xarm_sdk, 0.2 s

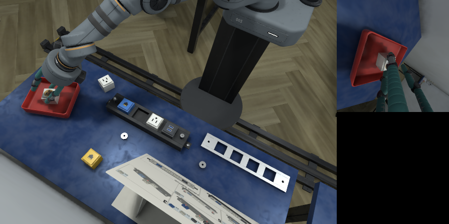R 711 -502 55, 31 -52 -80, 95 9 31, 52. Camera 916 53 751, -46 -18 -87, -49 87 8
arm.set_servo_cartesian([711.4, -502.1, 55.4, 158.9, 31.5, 84.2])
arm.set_gripper_position(348)

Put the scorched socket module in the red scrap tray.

arm.set_servo_cartesian([712.0, -501.9, 52.4, 158.8, 31.5, 84.2])
arm.set_gripper_position(314)
